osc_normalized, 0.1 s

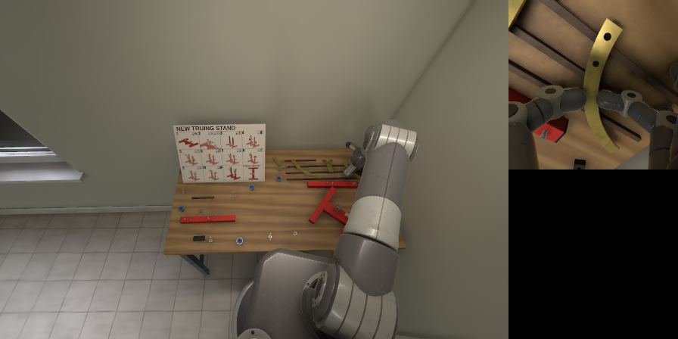R 728 -198 18, 0 0 -100, 73 -68 0, 10, tips 0 -20 158, 30 95 176, 0 13 160, -30 96 176. Base. Camera 8 172 980, 54 12 -83, 22 -98 0

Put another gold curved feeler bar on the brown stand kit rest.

[0.000, 0.000, 0.000, 0.000, 0.000, 0.000, 1.00, 0.000, 0.000, 0.000, 0.000, 0.000, 0.000, 0.000, 0.000, 0.000, 0.000, 0.000, 0.000, 0.000, 0.000, 0.000]
